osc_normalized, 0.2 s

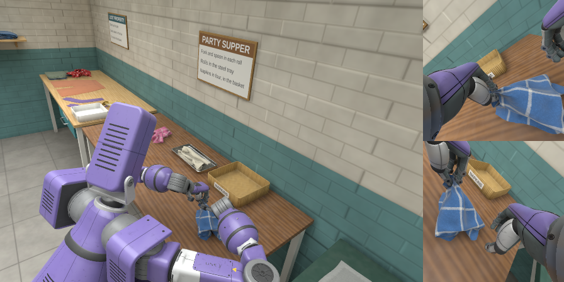R 488 -212 102, 0 0 -100, 99 12 0, 38, tips 15 21 124, 21 73 125, 4 74 125, -12 74 121. L 537 -41 112, 20 -4 -98, -96 17 -21, 0, tips 15 -40 124, 23 -53 126, 4 -52 126, -13 -47 121. Base. Camera -230 -598 937, 72 51 -46, 60 -79 7

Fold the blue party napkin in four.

[0.000, 0.000, 0.000, 0.000, 0.000, 0.000, 0.21, 0.000, 0.000, 0.000, 0.000, 0.000, 0.000, 0.000, 0.000, 0.000, 0.000, 0.000, 0.000, 0.033, 0.011, 0.103, -0.014, -0.055, -0.028, 1.00, 0.000, 0.000, 0.000, 0.000, 0.000, 0.000, 0.000, 0.000, 0.000, 0.000, 0.000, 0.000, 0.000, 0.000, 0.000]
